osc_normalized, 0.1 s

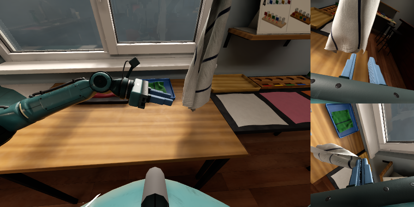R 457 -144 480, 70 -1 -71, 71 0 70, 2. L 414 -42 202, -1 -96 -29, -98 -4 17, 29. Base. Head 0 41. Camera 113 0 447, 75 0 -66, 0 -100 0

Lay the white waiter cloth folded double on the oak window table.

[0.000, 0.000, 0.000, 0.000, 0.000, 0.000, 1.00, -0.009, -0.012, 0.005, -0.023, 0.007, 0.007, 0.48, 0.000, 0.000, 0.000, 0.000, 0.000]
